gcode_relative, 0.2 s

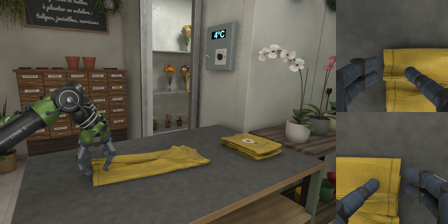R 546 -44 851, -1 0 -100, -99 -16 1, 34, tips 0 -26 146, 12 25 147, -12 25 147. L 539 78 851, -2 0 -100, 100 -5 -2, 33, tips 0 26 145, 12 -24 146, -12 -25 146. Base. Camera 571 -671 1166, 31 93 -22, 95 -32 1

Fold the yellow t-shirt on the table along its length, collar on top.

T1 G91 G1 X0.0 Y0.0 Z-7.4 A0.0 B0.1 C-0.5 S34.0
T2 G91 G1 X0.0 Y0.0 Z-7.3 A0.0 B0.1 C0.5 S33.7
